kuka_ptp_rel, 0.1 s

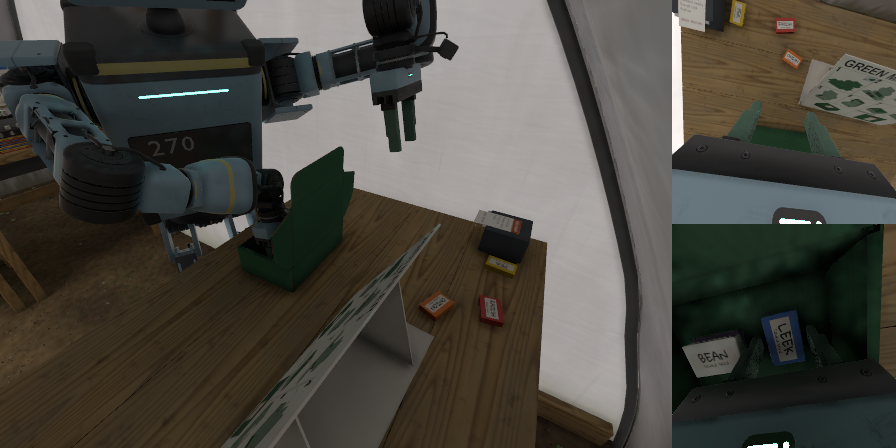R joints 100 -11 -115 102 63 -70 91, 284 129 21, 18 11 -98, 52 -85 0, 61. L joints 135 61 -93 114 96 -100 80, 452 322 356, 21 12 -97, 46 -89 -1, 61. Torso joints 463. Base. Camera 881 -67 544, -72 42 -56, 49 87 1

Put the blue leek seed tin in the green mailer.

R: PTP_REL {A1 1.32, A2 0.42, A3 1.78, A4 1.39, A5 1.42, A6 -1.31, A7 -0.07}
R: GRIP(61.0)
L: PTP_REL {A1 -1.93, A2 2.04, A3 -0.72, A4 -0.32, A5 -2.21, A6 1.76, A7 -2.35}
